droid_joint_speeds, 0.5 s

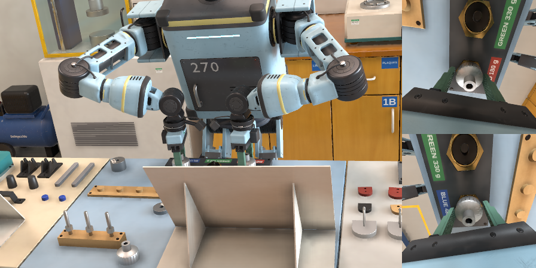R joints 104 30 -110 126 -110 75 0, 328 -101 37, 0 0 -100, 99 17 0, 63. L joints 97 34 -103 127 -112 81 1, 326 110 39, 0 0 -100, -100 9 0, 63. Torso joints 449. Base. Camera 1873 501 862, -87 -29 -41, -27 96 -12

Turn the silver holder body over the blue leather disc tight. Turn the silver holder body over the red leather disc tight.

[0.21, -0.09, -0.23, -0.01, 0.07, -0.21, -2.06, 0.43, -0.25, 0.03, 0.26, -0.01, -0.07, 0.20, 2.04, 0.42, 0.002, 0.000, 0.000, 0.000]
